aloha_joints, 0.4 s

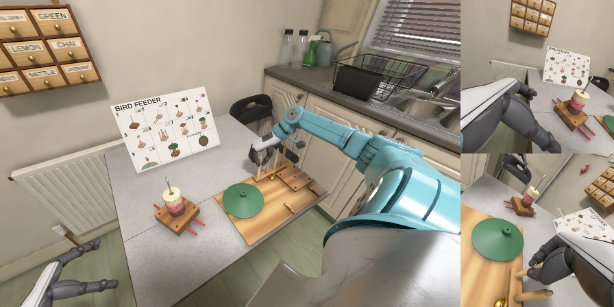R joints 12 68 -4 74 102 -67 -67, 430 -524 857, 0 0 -100, 70 71 0, 5, tips 15 35 124, 21 53 125, 4 58 125. L joints 11 18 -22 117 40 -52 46, 454 32 895, 0 -82 -57, -100 0 0, 96, tips 15 12 123, 21 -106 124, 4 -106 125. Torso joints 303. Base. Head -45 41. Camera 130 -60 1368, 54 -54 -65, -70 -71 0
[0.191, 0.317, -0.383, 2.042, 0.690, -0.912, 0.811, 1.00, 0.015, 0.012, 0.123, 0.021, -0.106, 0.124, 0.004, -0.106, 0.125, 0.210, 1.181, -0.070, 1.286, 1.787, -1.176, -1.176, 0.05, 0.015, 0.035, 0.124, 0.021, 0.053, 0.125, 0.004, 0.058, 0.125, 0.303, 0.000, 0.000, 0.000, -0.782, 0.707]

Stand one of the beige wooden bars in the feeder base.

[0.191, 0.317, -0.383, 2.042, 0.690, -0.912, 0.812, 1.00, 0.015, 0.012, 0.123, 0.021, -0.106, 0.124, 0.004, -0.106, 0.125, 0.204, 1.190, -0.063, 1.297, 1.792, -1.180, -1.167, 0.00, 0.015, 0.044, 0.122, 0.020, 0.051, 0.124, 0.005, 0.053, 0.124, 0.303, 0.000, 0.000, 0.000, -0.780, 0.708]
